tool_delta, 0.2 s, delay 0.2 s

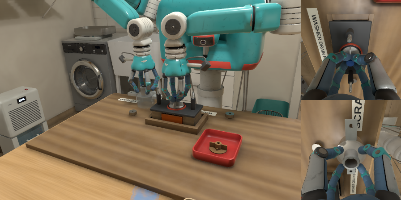R -40 303 841, 0 100 0, 96 0 29, 44, tips 0 -29 123, 28 0 123, 0 28 123, -29 0 123. L 63 284 690, 1 100 1, 27 1 -96, 9, tips 0 8 121, 8 0 122, 0 -14 123, -12 0 123. Base. Camera 383, -3 38 92, 100 7 0

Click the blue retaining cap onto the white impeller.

R501500500500500500490t500505500i495500500m500495500r504500500 L500499499500500500491t500501500i499500500m500501500r501500500 B500500500
